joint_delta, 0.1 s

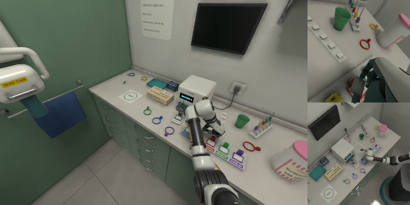R joints 32 3 75 -32 -109 94, 505 -350 78, 8 7 -99, -24 -97 -8, 22, tips 17 21 107, 17 72 108, 7 45 67, -10 41 59, -22 40 54. Torso joints 456. Base. Camera 77 -6 669, 77 -2 -64, -3 -100 0

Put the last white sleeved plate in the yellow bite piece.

R537440379440480685485t500503499i501496499m500500500r500500500l501500501 B500500500
